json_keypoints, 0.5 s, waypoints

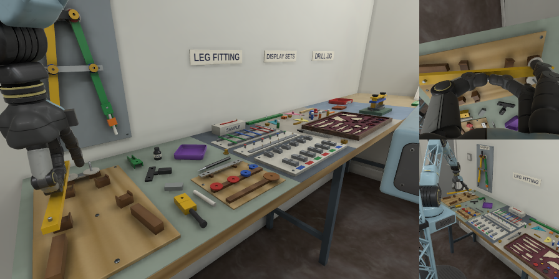R 651 504 75, 8 -5 -100, 95 -30 9, 0, tips 0 -15 157, 30 95 176, 0 9 160, -30 94 176. Camera 140 532 297, 71 -63 -33, -67 -74 -4
{"arm": {"points": [641.2, 509.7, 194.4, 641.5, 506.8, 74.0, 660.8, 500.7, 75.9], "thumb": [0.0, -14.8, 157.3], "index": [30.3, 94.6, 176.1], "middle": [0.0, 8.8, 159.6], "ring": [-30.3, 94.3, 175.9]}}

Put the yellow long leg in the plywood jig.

{"arm": {"points": [641.5, 509.2, 168.6, 642.1, 506.4, 48.3, 661.1, 500.4, 50.1], "thumb": [0.0, -10.1, 154.8], "index": [30.3, 94.7, 176.0], "middle": [0.0, 0.2, 154.9], "ring": [-30.3, 94.4, 175.8]}}
